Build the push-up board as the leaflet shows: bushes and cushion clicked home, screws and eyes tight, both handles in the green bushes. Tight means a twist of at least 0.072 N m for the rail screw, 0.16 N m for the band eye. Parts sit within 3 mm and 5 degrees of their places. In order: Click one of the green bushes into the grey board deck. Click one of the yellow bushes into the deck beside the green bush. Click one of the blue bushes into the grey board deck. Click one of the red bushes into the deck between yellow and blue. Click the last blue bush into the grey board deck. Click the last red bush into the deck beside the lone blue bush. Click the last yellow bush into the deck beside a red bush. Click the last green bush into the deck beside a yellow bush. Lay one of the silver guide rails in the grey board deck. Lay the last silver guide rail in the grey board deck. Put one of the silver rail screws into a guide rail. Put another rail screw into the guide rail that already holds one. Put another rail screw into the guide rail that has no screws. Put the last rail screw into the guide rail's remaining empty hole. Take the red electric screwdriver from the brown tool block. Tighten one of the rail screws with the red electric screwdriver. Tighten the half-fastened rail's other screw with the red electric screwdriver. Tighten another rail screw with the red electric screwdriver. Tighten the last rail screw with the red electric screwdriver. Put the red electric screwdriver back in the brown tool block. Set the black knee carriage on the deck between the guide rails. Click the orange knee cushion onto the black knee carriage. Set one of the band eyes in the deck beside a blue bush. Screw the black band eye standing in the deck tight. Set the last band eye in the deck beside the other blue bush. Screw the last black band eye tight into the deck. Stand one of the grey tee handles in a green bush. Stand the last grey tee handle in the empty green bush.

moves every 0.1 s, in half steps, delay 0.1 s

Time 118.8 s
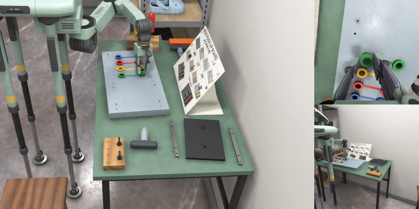C540 R499781653500600500409500458036e455727732

R500512500
hold
hold
hold
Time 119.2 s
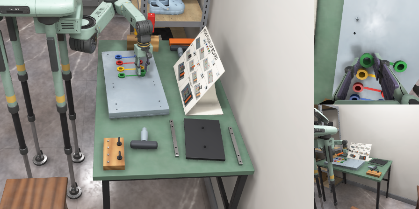C540 R499783653500600500409500458036e455728733

R502516499
R502530499
R500526500
hold
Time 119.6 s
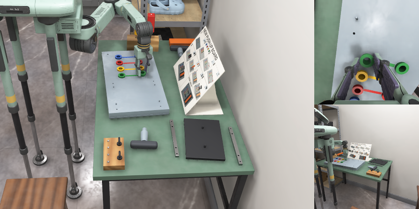C540 R499786653500600499409500458036e456729733

hold
R500502500500500500512
R500500500
hold
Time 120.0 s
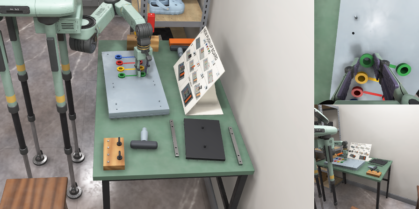C540 R499787653501600499409500458037e455730733

R500496500
R500492500501500502500
R499488498
R499490498
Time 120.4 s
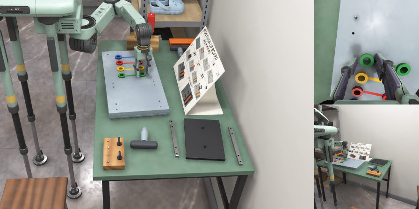C540 R499786653500600500409500458049e456730733

hold
hold
hold
R500500500500500500472
hold
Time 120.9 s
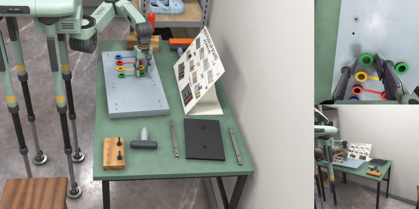C540 R499785653500600500409500458049e456729732

hold
R500504500
R500510500
R500516500e503514500
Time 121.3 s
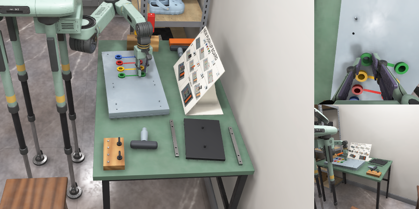C540 R499785653500600500409500458025e456729732

R500522500e503516500
R500530500e503518500
hold
R500530500
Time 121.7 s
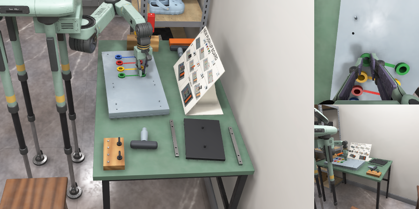C540 R499786653500600500409500458020e456730732

hold
hold
R500514500
R500500500
R500496500
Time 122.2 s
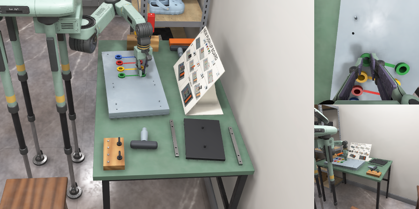C540 R499786653500600500409500458020e456730732

hold
hold
hold
R501498502500500500532
hold
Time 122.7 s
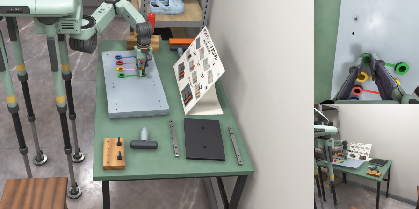C540 R499785653500600500409500458021e456730732

hold
R500504500
R500510500
R500514500
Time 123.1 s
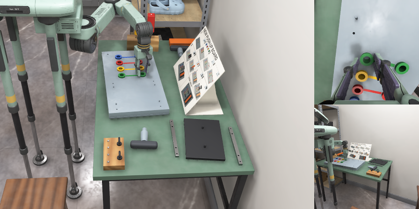C540 R499785653500600500409500458044e456730732

R500510500
hold
R500502500
hold
R500500500500500500474
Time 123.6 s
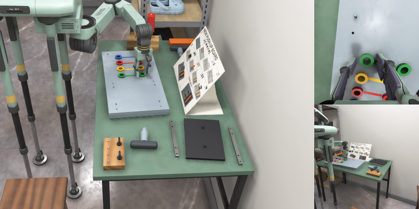C540 R499787653500600500409500458053e456730733

hold
hold
hold
hold
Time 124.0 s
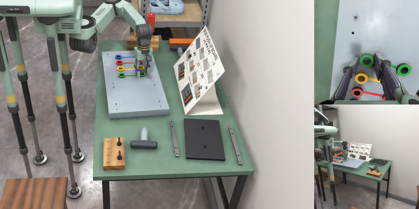C540 R499787653500600500409500458038e456730733

hold
hold
hold
hold
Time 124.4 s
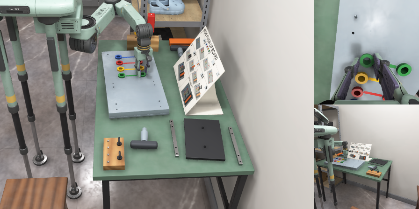C540 R499787653500600500409500458037e456730733

R500498500
R500496500
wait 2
R500494500500500500514
R500492500
hold
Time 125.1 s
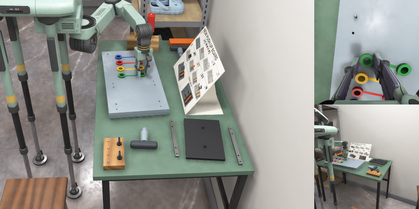C540 R499786653500600500409500458039e456730733

R500496500
R500492500
R500484494
R511476467500502500500
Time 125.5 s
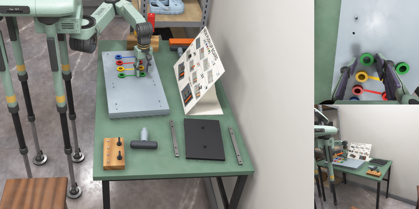C540 R499785653500600500409500458051e456730732

R524472435500506500500
R535482408500510500500
R538498397500510500500
R539508388500510500500
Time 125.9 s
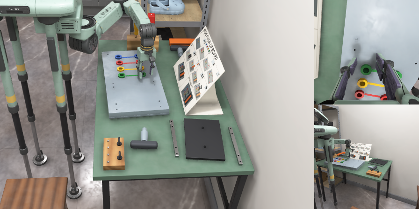C540 R504780639500600500407500463051e469725725

R539508391500510500500
R539506388497512500500
R540506390499512498500e583502406
R540508390499510498500e577506399
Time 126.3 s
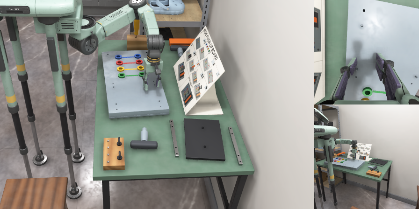C540 R513782616499600500405499470051e491722707

R539508391499510498500
R540508393499510498500
R542508391499510498500
R542508391499510498500
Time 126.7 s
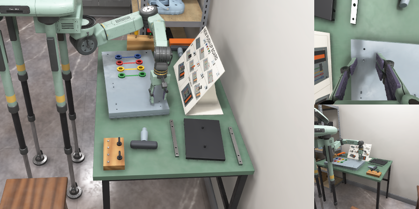C540 R521783594499600501403500477051e506723685

R542506389499512498500
R539508391499512498500
R540508390499510498500
R542508391499510498500
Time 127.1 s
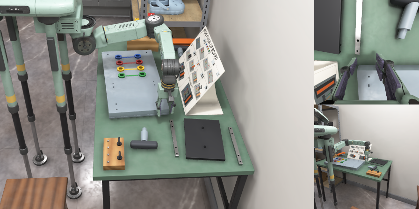C540 R529785571499600501401499485051e513724663

R542510391499510498500
R538518402499510498500
R531524419497508497500
R520520452
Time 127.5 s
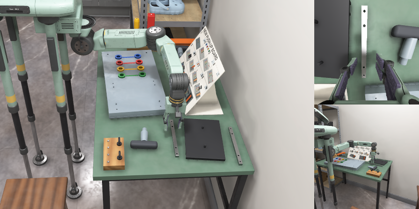C540 R536787550499600501400499491051e514727639

R510512481
hold
hold
hold
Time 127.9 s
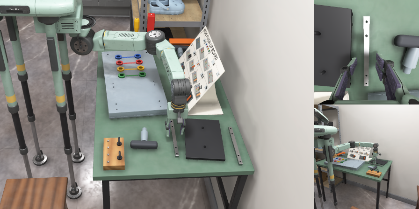C540 R538789545500600500400500492051e513729632

hold
R500514503500502500479
R498530504
R500538503501500502500
R501536502
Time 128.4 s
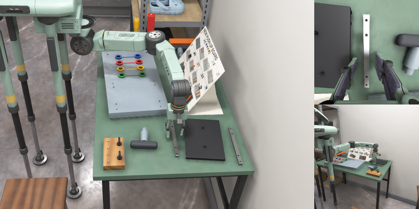C540 R538792546500600500400500493044e514730633

R500522500
hold
hold
hold
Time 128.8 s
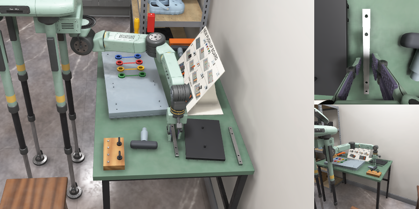C540 R538797546500600500400500493030e514732633

R500500500500500500478
hold
hold
hold
hold
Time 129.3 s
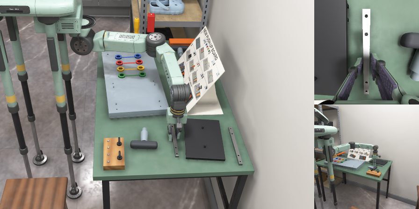C540 R538797546500600500400500493019e514732633

hold
hold
hold
R501482504
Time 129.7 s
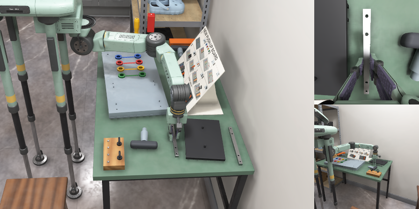C540 R538797546500600500400500493016e514732633

R502450512
R507434533
R513440562500498500500
R514464588500496500500
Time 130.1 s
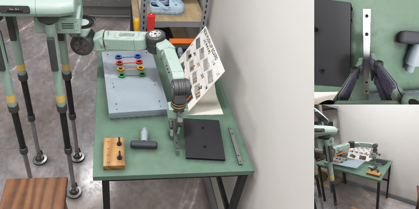C540 R538789549500600500400500493016e514728636

R510480602
R495490606501496502500e496494603
R483492604501496502500e490498603
R470492601501496502500
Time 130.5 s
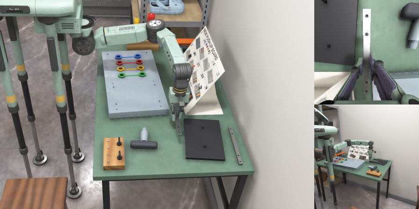C540 R540784568500600500400500490016e514725655

R462492600501496502500
R455492598501496502500
R452492595501496502500
R449492595501496502500
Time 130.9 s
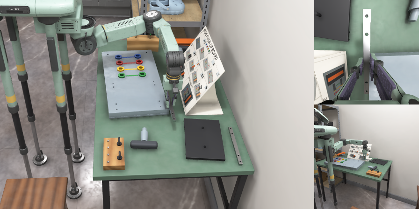C540 R533782589501600500401501488016e509723676

R448492594501496502500
R450498589501496502500
R457508579
R468512558
